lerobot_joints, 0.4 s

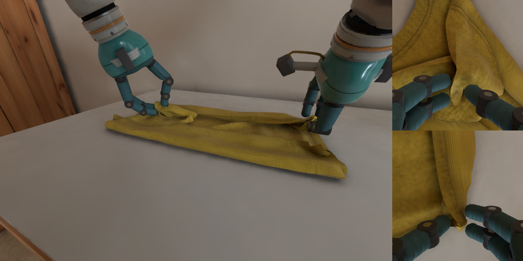R joints 129 46 -110 119 55 -68 115, 529 -53 837, 58 -1 -81, 81 -1 58, 15, tips 0 -16 145, 12 16 146, -12 16 146. L joints 119 97 -108 138 -120 50 31, 461 259 846, 45 -13 -88, 57 -72 40, 14, tips 0 16 145, 12 -16 146, -12 -15 146. Torso joints 391. Base. Head 24 26. Camera 180 37 948, 82 37 -44, 41 -91 0
{"right_j1.pos": 128.9, "right_j2.pos": 45.7, "right_j3.pos": -109.7, "right_j4.pos": 118.9, "right_j5.pos": 55.1, "right_j6.pos": -67.6, "right_j7.pos": 114.8, "right_grip.pos": 12, "right_thumb_x.pos": 0.0, "right_thumb_y.pos": -16.1, "right_thumb_z.pos": 144.7, "right_index_x.pos": 11.5, "right_index_y.pos": 15.6, "right_index_z.pos": 146.0, "right_middle_x.pos": -11.5, "right_middle_y.pos": 15.6, "right_middle_z.pos": 145.9, "left_j1.pos": 119.1, "left_j2.pos": 96.5, "left_j3.pos": -108.0, "left_j4.pos": 137.6, "left_j5.pos": -119.8, "left_j6.pos": 49.9, "left_j7.pos": 30.6, "left_grip.pos": 11, "left_thumb_x.pos": 0.0, "left_thumb_y.pos": 15.9, "left_thumb_z.pos": 144.6, "left_index_x.pos": 11.5, "left_index_y.pos": -15.6, "left_index_z.pos": 145.9, "left_middle_x.pos": -11.5, "left_middle_y.pos": -15.3, "left_middle_z.pos": 145.8, "t1.pos": 391.5, "forward.pos": 0.0, "left.pos": 0.0, "turn_left.pos": 0.0, "pan.pos": 24.0, "tilt.pos": 25.8}

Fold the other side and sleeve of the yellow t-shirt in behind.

{"right_j1.pos": 129.2, "right_j2.pos": 45.8, "right_j3.pos": -109.4, "right_j4.pos": 118.4, "right_j5.pos": 55.7, "right_j6.pos": -67.4, "right_j7.pos": 114.1, "right_grip.pos": 20, "right_thumb_x.pos": 0.0, "right_thumb_y.pos": -21.7, "right_thumb_z.pos": 145.4, "right_index_x.pos": 11.5, "right_index_y.pos": 20.4, "right_index_z.pos": 146.4, "right_middle_x.pos": -11.5, "right_middle_y.pos": 21.0, "right_middle_z.pos": 146.8, "left_j1.pos": 118.8, "left_j2.pos": 97.3, "left_j3.pos": -108.1, "left_j4.pos": 137.9, "left_j5.pos": -120.0, "left_j6.pos": 49.6, "left_j7.pos": 30.1, "left_grip.pos": 20, "left_thumb_x.pos": 0.0, "left_thumb_y.pos": 22.1, "left_thumb_z.pos": 145.4, "left_index_x.pos": 11.5, "left_index_y.pos": -20.2, "left_index_z.pos": 146.3, "left_middle_x.pos": -11.5, "left_middle_y.pos": -21.0, "left_middle_z.pos": 146.7, "t1.pos": 391.4, "forward.pos": 0.0, "left.pos": 0.0, "turn_left.pos": 0.0, "pan.pos": 24.0, "tilt.pos": 25.8}
